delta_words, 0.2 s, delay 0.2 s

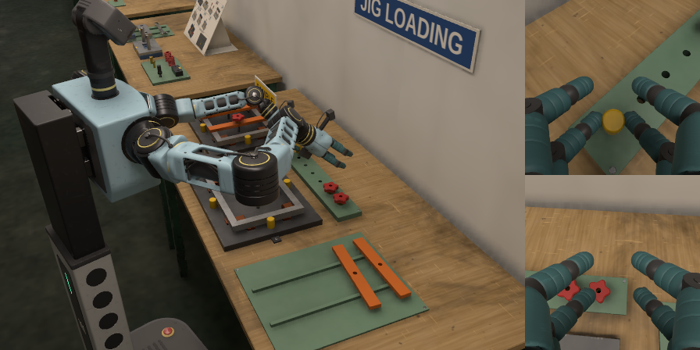R 181 760 1288, 68 65 34, 45 1 -89, 31, tips 19 -23 131, 19 24 131, -19 27 131, -19 -24 131. L 93 890 1605, 70 64 -31, -40 0 -92, 31, tips 19 24 131, 19 -24 131, -19 -16 133, -19 18 134. Base. Camera 966, -2 54 84, 100 4 0

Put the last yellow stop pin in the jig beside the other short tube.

R right 0 tipaway 0 open 1i500500500m500500500r500500500 L left 38 up 65 near 18 cw 8i500500500m500508498r500492498 B500500500
